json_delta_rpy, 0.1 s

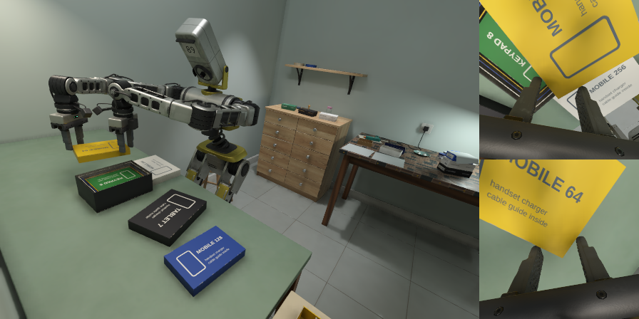R 586 -184 159, 0 0 -100, 89 46 0, 44. L 470 -50 161, 0 0 -100, -89 -46 0, 45. Base. Camera 937 722 526, -79 -46 -41, -54 83 11

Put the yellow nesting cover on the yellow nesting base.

{"base": {"forward": 0.0, "left": 0.0, "turn_left": 0.4}}
